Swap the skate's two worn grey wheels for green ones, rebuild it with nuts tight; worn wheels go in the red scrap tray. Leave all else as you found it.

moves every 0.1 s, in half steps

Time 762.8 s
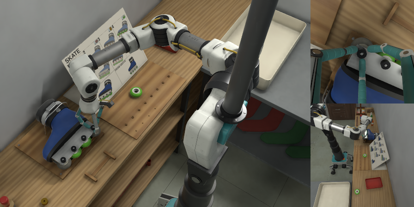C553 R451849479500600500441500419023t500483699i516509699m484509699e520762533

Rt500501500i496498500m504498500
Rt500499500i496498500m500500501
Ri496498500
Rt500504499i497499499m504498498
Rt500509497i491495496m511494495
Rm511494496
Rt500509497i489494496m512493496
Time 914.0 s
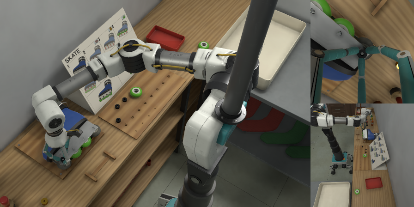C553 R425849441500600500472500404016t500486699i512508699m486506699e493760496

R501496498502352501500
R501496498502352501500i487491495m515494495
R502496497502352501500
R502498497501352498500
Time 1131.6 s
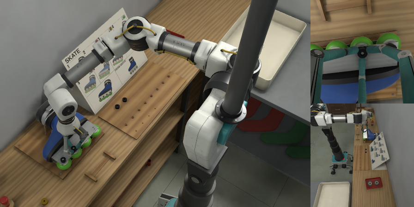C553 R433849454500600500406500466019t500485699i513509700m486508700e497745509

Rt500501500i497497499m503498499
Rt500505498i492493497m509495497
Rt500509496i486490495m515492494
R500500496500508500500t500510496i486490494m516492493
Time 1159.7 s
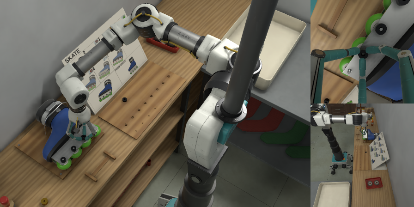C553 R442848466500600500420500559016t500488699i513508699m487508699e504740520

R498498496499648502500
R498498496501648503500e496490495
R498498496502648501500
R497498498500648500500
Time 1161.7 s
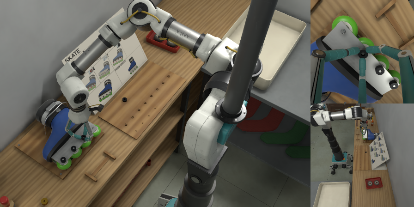C553 R442848467500600500463500407017t500487699i514508699m486509699e501728515

R501498494500548500500t500499500i501501500m499501500
R500498493500454500500t500498500i501501500m499501500
R499498495500384500500t500498500i502502500m498501500
R498498496500358500500t500498500m498501500
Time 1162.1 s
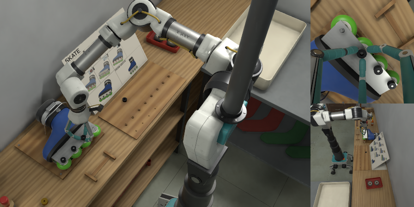C553 R442848467500600500487500401023t500483700i516509699m484510699e501729515

R499498497502352501500m499501500
R499498497502352501500m501500500
R501498498502352501500m502499500
R501498498501352498500t500498500m501499500e503516507
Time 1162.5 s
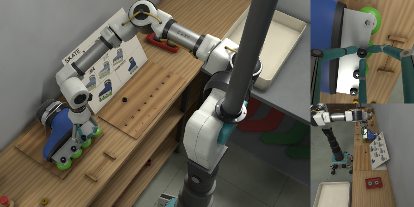C553 R442848467499600500569501427024t500482700i516510699m485510699e502733517

R501498498501352498500m499500500
R501500498501352498500i501500500
R499500497500352500500
R499498497500352500500
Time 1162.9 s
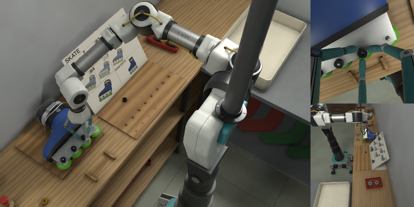C553 R442848467500600500600500507026t500481700i517510699m483510699e503736518

R501496498500352500500
R502498497502352501500e502508504
R502498497500352500500
R501498498500350500500
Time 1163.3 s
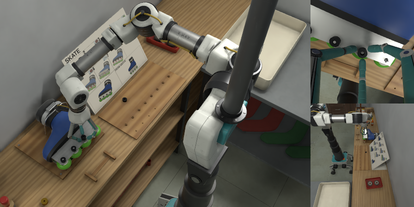C553 R442848467500600500557500582027t500481700i517510699m483510699e503738519

R499498497500350500500
R499498497500352500500
R500498496500352500500e504510505
R501500498502352501500
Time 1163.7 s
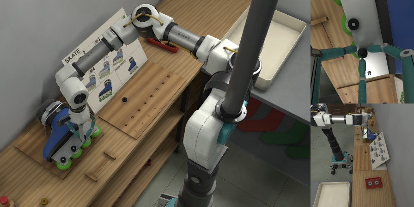C553 R442848466500600500471500596027t500481700i517510699m483510699e504740520

R501498498502352501500
R501498498500352500500
R502498497501352498500e500510500
R501498498501352498500t500503499i498499500m501499500
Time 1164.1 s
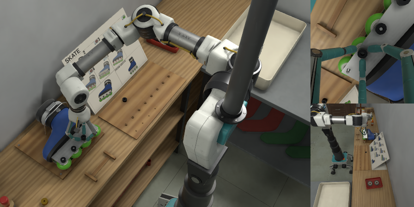C553 R442848467500600500408500538026t500481700i517510699m483510699e504741521

R499498497502350501500t500506499i496498500m503498500
R499498497500360500500t500505500
R500498496500400500500t500504500i496498500m503498500
R499498497t500498500i496498500m503498500
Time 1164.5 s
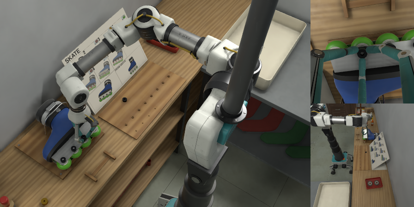C553 R442848467500600500406500466019t500484700i513508700m486508699e505743521

Ri500499500m499500500
Rt500506498i496497498m505498498
Rt500511497i490494496m510495496
R502498497502508501500t500507499i494497498m506497498
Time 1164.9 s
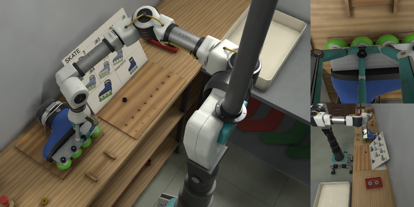C553 R442848467500600500407500463017t500485699i512507699m487507699e505743521

R502498497500548500500t500506498i493496497m507497498e498492499
R500498496500596500500t500507498i491494497m508496498
R499498497500632500500t500508497m509495497
R499498497500646500500t500507498m509494497
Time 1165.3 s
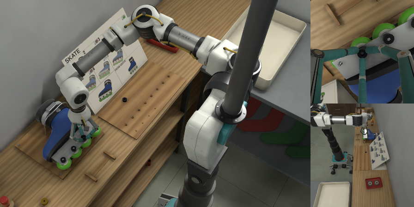C553 R442848467500600500402500518017t500485699i513507699m487508699e504741520

R499498497500648500500t500509498i489494496m510493497
R499498497500648500500t500510497i487493495m511492496
R499498497500648500500t500511496i486493494m512492495e498490496
R501498498499650502500
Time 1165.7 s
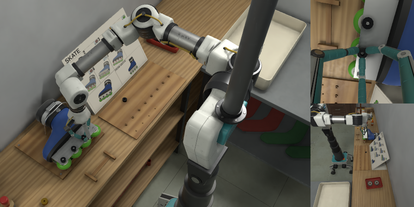C553 R442848467500600500452500588016t500486699i512508699m487507699e504741520

R501498498501650503500t500510497i486492495m513493495
R501498498500648500500
R501498498500648500500
R499498497500648500500
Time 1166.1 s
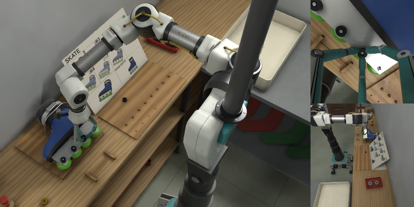C553 R442848467500600500538500592016t500486699i512507699m487507699e503739520

R501498498500648500500e496488495
R501498498500648500500
R501498498500650500500
R502498497500650500500
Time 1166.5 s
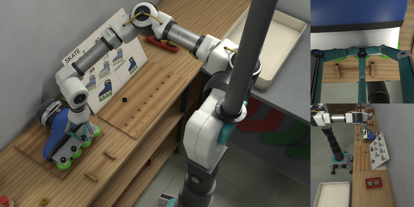C553 R442848467500600500596500528016t500486699i512507699m487507699e503737519

R502498497500648500500
R502498497500648500500
R502498497500648500500
R502498497500650500500
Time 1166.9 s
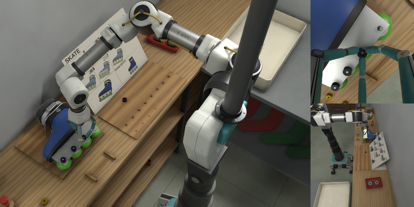C553 R442848467500600500582500443016t500485699i512507699m488507699e503735518

R502498497500648500500e495482490
R502498497500648500500
R502498497500648500500
R500498496500650500500t500508497i489495496m510495496
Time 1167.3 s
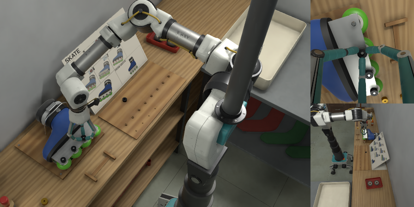C553 R442848467500600500507500400016t500485699i512507699m487507699e502731516

R500498496500650500500t500503499i496498499m503498499
R500498496500632500500t500499500i501500500m499500500
R501498498500550500500t500499500i501501500m499501500
R501498498500454500500t500499500i501501500m498501500
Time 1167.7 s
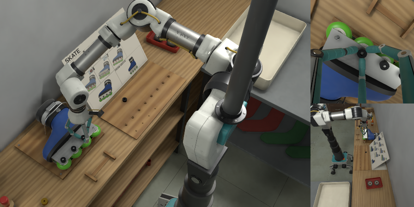C553 R442848467500600500451500413020t500483699i514508699m486508699e501729515

R501498498500384500500t500498500i502502500m498501500e504518509
R501498498500358500500t500498500
R499498497500352500500i502501500
R499498497502352501500t500499500i502501500m499501500
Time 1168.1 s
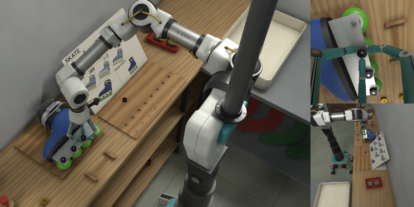C553 R442848467500600500531500405025t500481699i516509699m484509699e502732517

R501500498502352501500
R501498498502352501500
R502498497501352498500e501512503
R501498498503352499500
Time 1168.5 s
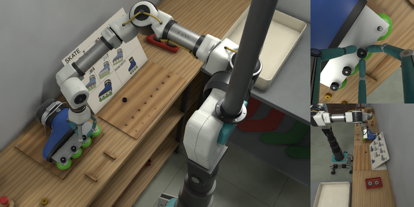C553 R442848467500600500593500464027t500481699i517510700m483510699e503735518

R499498497502352501500
R499498497500352500500
R501498498500352500500
R501498498501350498500
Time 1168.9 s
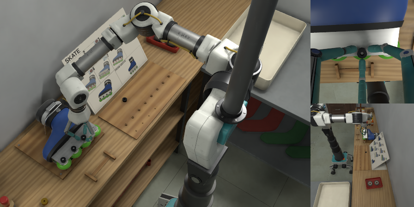C553 R442848467500600500587500550027t500481699i517510700m483510699e503737519

R500498496500350500500
R500498496502352501500e502512504
R501498498502352501500
R501498498500352500500
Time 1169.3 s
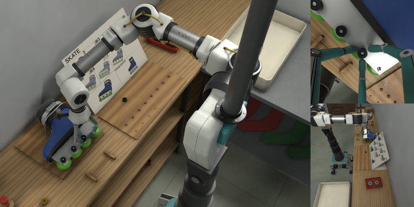C553 R442848467499600500516500599027t500481699i517510700m483510699e504739520

R501498498501352498500e502508501
R501498498501352498500
R499498497500352500500
R500500496500352500500
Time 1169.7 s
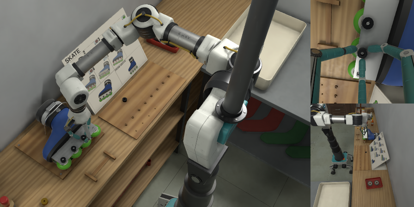C553 R442848467500600500433500574027t500481699i517510700m483510699e504740520

R501498498500352500500
R501498498502350501500t500503500i498498500m502499500
R502498497502350501500t500505500i496497500m504498500e498502499
R500498496501360498500t500505500i496498500
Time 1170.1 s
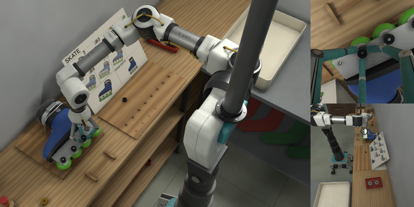C553 R442848467499600500400499494020t500484700i515508700m486508699e505742521

R500498496501402498500t500505500i495498500m504498500
R499498497500448500500t500500499i495498500m499500500
Rt500502499i498499499m502499499
Rt500507498i494495497m508497497
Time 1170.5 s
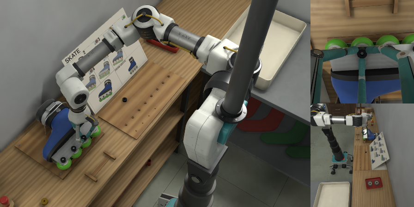C553 R442848467499600500407500462019t500484699i513508700m485508699e504742521

Rt500510497i491494496m512495496
R499498497500510500500i491493496
R499498497500550500500m510496497
R500498496500598500500t500508498
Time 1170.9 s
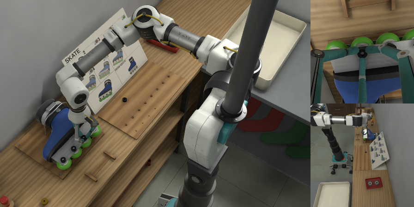C553 R442849467500600500403500477017t500486699i513507699m487508699e504742521

R500498496500632500500m508495497
R500498496500644500500
R500498496500648500500t500509497i488494496m509493497e496492495
R499498497500648500500t500511497i487494495m511493496
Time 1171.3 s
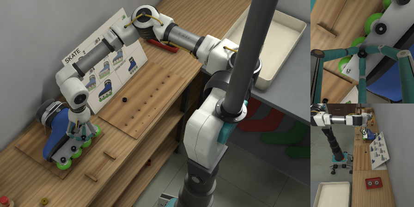C553 R442849467500600500419500558017t500486699i513507699m487507699e504742520

R499498497500648500500t500512496i486492494m513492495
R501498498500648500500t500511496
R501498498499650502500
R501498498502650501500e500492500
